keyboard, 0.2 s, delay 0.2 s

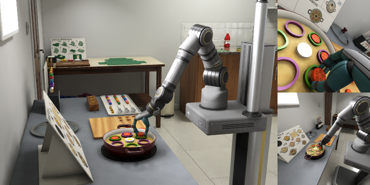R 12 555 1457, 0 100 0, -93 0 38, 29, tips 13 17 105, 18 58 105, 3 58 105. Base. Camera 1424, 0 24 97, 100 0 0

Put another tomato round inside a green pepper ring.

> z3 thumb 0 -4 0 index 0 3 0 middle 0 3 0
